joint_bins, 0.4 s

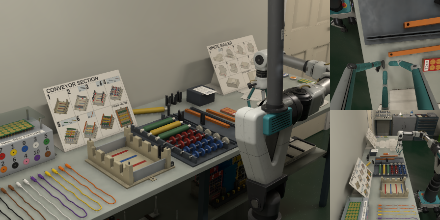R joints 102 87 -93 90 -90 93 -142, 455 -540 71, 0 1 -100, 81 -58 0, 27, tips 0 -20 199, 17 10 199, -17 10 199. Torso joints 276. Base. Camera -863 1286 1033, 68 -62 -39, -67 -74 1

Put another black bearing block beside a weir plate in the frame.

125 128 127 128 128 124 128 39 128 128 128 128 128 128 128 128 128 128 128 128 128
